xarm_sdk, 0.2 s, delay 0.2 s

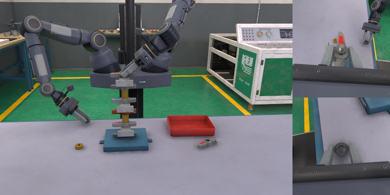R 383 -228 29, 10 76 -64, 99 -14 0, 35. L 570 -28 302, 2 -77 -64, -100 -3 0, 33. Base. Camera 1557 -2 548, -94 6 -33, 6 100 0
right.set_servo_cartesian([382.9, -227.8, 29.4, -179.6, -50.3, 81.7])
right.set_gripper_position(269)
left.set_servo_cartesian([569.7, -27.8, 302.4, -180.0, -50.0, -88.2])
left.set_gripper_position(258)
base.move(0.0, 0.0, 0.0)

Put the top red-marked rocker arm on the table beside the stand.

right.set_servo_cartesian([382.5, -228.7, 14.4, -179.7, -50.1, 81.7])
right.set_gripper_position(0)
left.set_servo_cartesian([568.4, -28.5, 302.6, -180.2, -50.1, -88.4])
left.set_gripper_position(0)
